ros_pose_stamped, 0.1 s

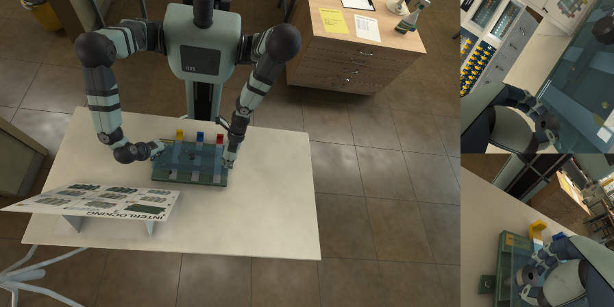R 428 -142 70, 0 1 -100, -78 62 0, 21, tips 11 23 104, 21 56 105, 5 56 105, -8 34 49. L 427 138 70, 0 0 -100, -98 17 0, 21, tips 14 -23 104, 19 -56 105, 5 -56 105, -8 -34 49. Base. Camera 786 62 923, -41 10 -91, -5 99 13
right_pose: {position: {x: 0.4283, y: -0.1416, z: 0.0697}, orientation: {x: -0.435, y: 0.900, z: 0.003, w: 0.002}}
right_gripper: {position: 0.0209}
right_thumb: {thumb_x: 0.0108, thumb_y: 0.0227, thumb_z: 0.1040}
right_index: {index_x: 0.0206, index_y: 0.0564, index_z: 0.1050}
right_middle: {middle_x: 0.0047, middle_y: 0.0561, middle_z: 0.1047}
right_ring: {ring_x: -0.0082, ring_y: 0.0339, ring_z: 0.0491}
left_pose: {position: {x: 0.4270, y: 0.1379, z: 0.0699}, orientation: {x: -0.643, y: 0.766, z: 0.002, w: 0.000}}
left_gripper: {position: 0.0205}
left_thumb: {thumb_x: 0.0145, thumb_y: -0.0225, thumb_z: 0.1042}
left_index: {index_x: 0.0193, index_y: -0.0556, index_z: 0.1047}
left_middle: {middle_x: 0.0047, middle_y: -0.0557, middle_z: 0.1048}
left_ring: {ring_x: -0.0082, ring_y: -0.0341, ring_z: 0.0493}
base: {forward: 0.0000, left: 0.0000, turn_left: 0.000}

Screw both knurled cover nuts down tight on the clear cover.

right_pose: {position: {x: 0.4283, y: -0.1424, z: 0.0701}, orientation: {x: -0.281, y: 0.960, z: 0.002, w: 0.002}}
right_gripper: {position: 0.0061}
right_thumb: {thumb_x: 0.0159, thumb_y: 0.0412, thumb_z: 0.0980}
right_index: {index_x: 0.0186, index_y: 0.0459, index_z: 0.1020}
right_middle: {middle_x: 0.0047, middle_y: 0.0481, middle_z: 0.1017}
right_ring: {ring_x: -0.0082, ring_y: 0.0344, ring_z: 0.0483}
left_pose: {position: {x: 0.4285, y: 0.1385, z: 0.0702}, orientation: {x: -0.508, y: 0.861, z: -0.004, w: 0.000}}
left_gripper: {position: 0.0053}
left_thumb: {thumb_x: 0.0130, thumb_y: -0.0434, thumb_z: 0.0972}
left_index: {index_x: 0.0182, index_y: -0.0469, index_z: 0.1021}
left_middle: {middle_x: 0.0046, middle_y: -0.0442, middle_z: 0.1001}
left_ring: {ring_x: -0.0082, ring_y: -0.0351, ring_z: 0.0479}
base: {forward: 0.0000, left: 0.0001, turn_left: 0.000}
